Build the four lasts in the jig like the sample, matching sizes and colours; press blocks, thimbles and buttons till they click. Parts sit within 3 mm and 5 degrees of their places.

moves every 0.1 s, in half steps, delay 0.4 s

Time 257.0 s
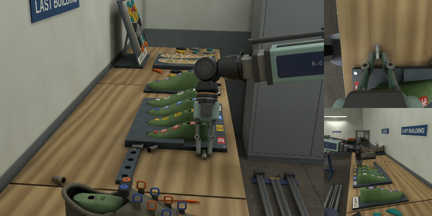C520 R532627512496591458400500509018e557570528

R500484503
R499460510501500499500
R497438520510500498500
R496432527542500497500
R496436533579500493500
R495438537610502490500
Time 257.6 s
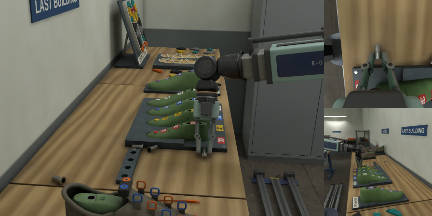C520 R532625512496591458400499509018e557569528

R494432544626502491500
R491426550631500491500
R491422550634500491500
R491430544631500491500
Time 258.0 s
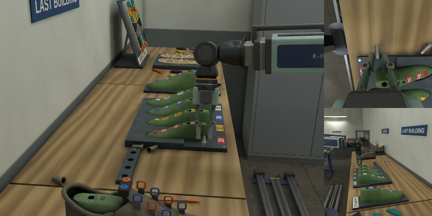C520 R531616516499598481400501508018e556559524

R491442535624500493500
R489462531596500496500
R490484530565498496500
R495500523
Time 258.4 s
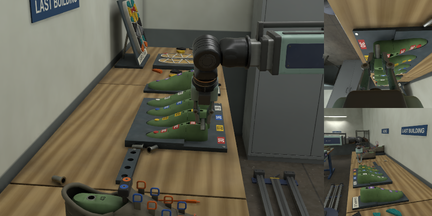C520 R531607523505591540400501509018e553554500

R497510514516500498500
R499510504
R499508501
hold
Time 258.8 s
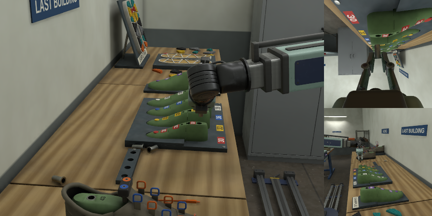C520 R529600530508553584400500509018e550565485

hold
hold
R500508500
R499516499
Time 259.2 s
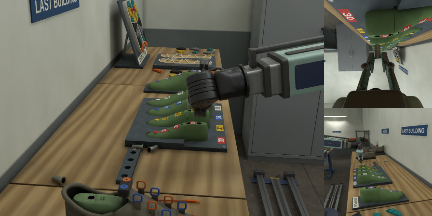C520 R529601531508550586400500510018e549568485

R497524500
R497528500
R500530500
R500530500
R501528499500498503500
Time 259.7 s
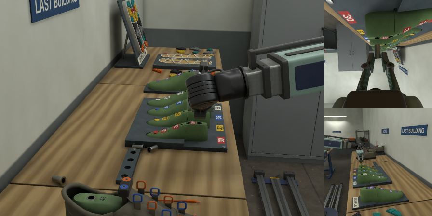C520 R529602531508550586400500510018e549569485

R501526499
R501518499500498503500
hold
hold
